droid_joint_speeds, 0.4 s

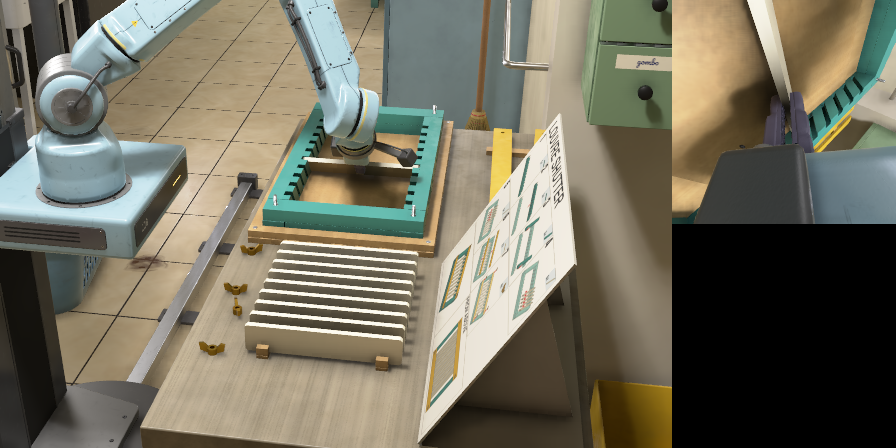R joints -23 47 -36 111 52 82 95, 541 100 45, 0 64 -77, 0 77 64, 7. Torso joints 512. Base. Camera 752 -1459 773, -14 87 -47, 99 16 0

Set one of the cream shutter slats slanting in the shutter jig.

[0.01, -0.01, 0.00, 0.00, -0.02, 0.01, 0.00, 0.77, 0.000, 0.000, 0.000, 0.000]
